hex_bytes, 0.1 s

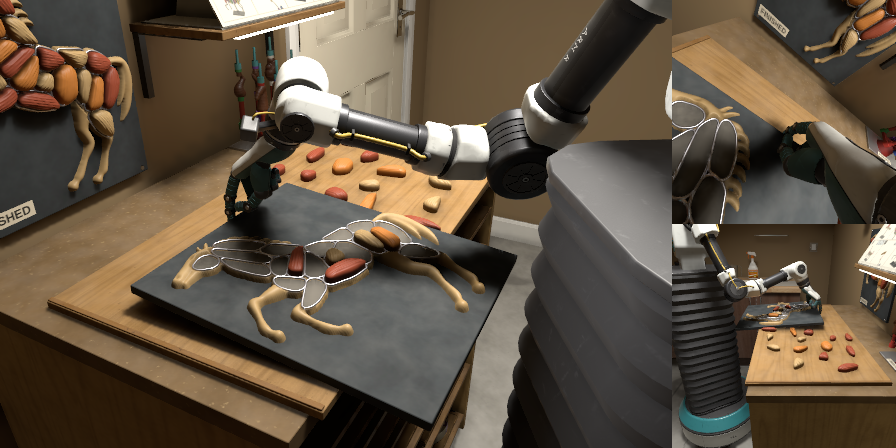R -119 413 791, 14 99 -9, -85 17 50, 0, tips 32 78 95, 27 106 123, 5 40 64, -10 38 59, -22 37 54. Base. Camera 471, -1 47 88, 100 1 0

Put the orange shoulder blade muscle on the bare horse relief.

7FE7D07F9815800807FFF800800800800800800800800800800800800800800800800800800
